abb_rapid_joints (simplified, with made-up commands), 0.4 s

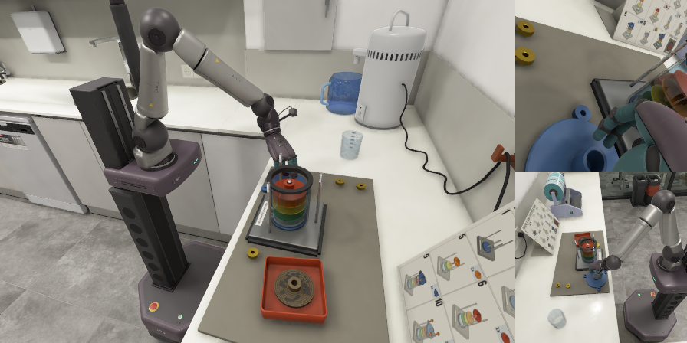R joints 4 25 29 111 -67 51 110, 525 66 60, 2 -2 -100, 74 -67 3, 48, tips 15 15 125, 23 78 126, 6 77 125, -10 40 66, -22 39 59. Torso joints 726. Base. Camera 689 -626 567, -29 76 -57, 94 33 -5
MoveAbsJ [3.6,24.7,28.8,110.6,-67.1,50.8,110.4], v10, fine, tool0;
g_MoveTo 47.7;
Set_thumb [14.8,15.0,124.5];
Set_index [23.3,77.9,125.8];
Set_middle [6.2,77.3,125.3];
Set_ring [-9.9,39.9,66.0];
Set_little [-21.6,38.7,59.4];
Set_torso [725.9];
Set_base [0.0,0.0,0.0];

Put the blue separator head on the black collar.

MoveAbsJ [3.1,25.7,28.2,110.9,-68.3,50.2,111.9], v20, fine, tool0;
g_MoveTo 33.5;
Set_thumb [14.9,21.4,124.5];
Set_index [23.3,68.7,125.8];
Set_middle [6.1,69.2,125.3];
Set_ring [-9.9,39.8,65.9];
Set_little [-21.4,38.6,59.4];
Set_base [0.1,-0.1,0.0];
